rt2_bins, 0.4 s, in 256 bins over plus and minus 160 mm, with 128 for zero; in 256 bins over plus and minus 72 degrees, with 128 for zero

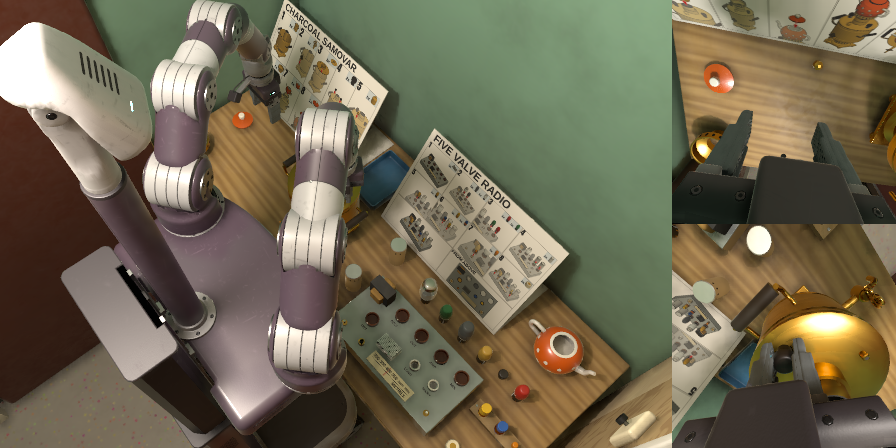R 369 110 237, -1 -1 -100, -84 54 1, 20. L 403 462 183, 1 0 -100, 0 -100 0, 66. Base. Camera -80 -465 1483, 28 37 -88, 78 -62 -2

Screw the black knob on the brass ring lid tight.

0 128 128 128 128 128 128 161 128 128 128 128 128 128 75 128 128 128
